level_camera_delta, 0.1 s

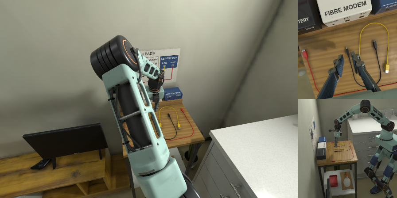R 25 601 647, -3 98 17, 97 -1 23, 26. Base. Camera 698, 0 63 78, 100 0 0

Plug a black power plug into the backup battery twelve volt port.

R499504501500500500500
